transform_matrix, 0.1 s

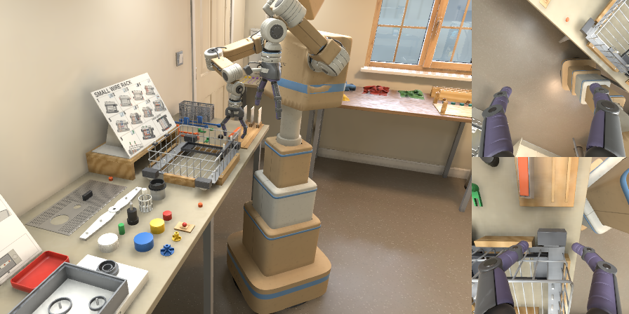R 270 -82 98, -1 -1 -100, -75 66 0, 72, tips 0 -45 146, 0 44 146. L 370 423 396, 0 0 -100, 0 -100 0, 126, tips 0 75 146, 0 -74 147. Base. Camera 880 1358 725, -36 -83 -43, -92 38 3
right matrix: -0.660 -0.751 -0.008 0.270 -0.751 0.660 -0.013 -0.082 0.015 -0.003 -1.000 0.098; gripper: 0.072; thumb: 0.000 -0.045 0.146; index: 0.000 0.044 0.146
left matrix: 1.000 0.000 -0.003 0.370 0.000 -1.000 -0.002 0.423 -0.003 0.002 -1.000 0.396; gripper: 0.126; thumb: 0.000 0.075 0.146; index: 0.000 -0.074 0.147
base: 0.000 0.000 0.000

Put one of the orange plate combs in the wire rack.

right matrix: -0.753 -0.657 -0.039 0.270 -0.656 0.754 -0.032 -0.104 0.050 0.001 -0.999 0.122
left matrix: 1.000 0.000 -0.002 0.370 0.000 -1.000 -0.001 0.423 -0.002 0.001 -1.000 0.396
